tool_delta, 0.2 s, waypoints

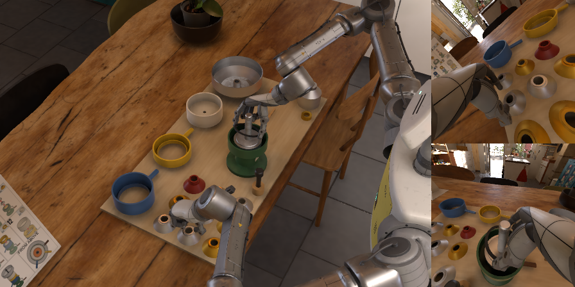R 88 1225 1230, -28 88 -38, -77 3 64, 52, tips 11 4 134, 16 97 135, 7 47 79, -11 44 70. L -96 1334 929, 0 100 0, 87 0 -49, 24, tips 15 -22 122, 17 -79 124, 7 -47 80, -11 -43 71. Base. Camera 1396, -1 72 69, 100 1 0

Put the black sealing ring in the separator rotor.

R500500500500500500485t500502500i500497500m500500500r500500500 L500500500500500500501t500500500i500500500m500500501r500500500 B500500500
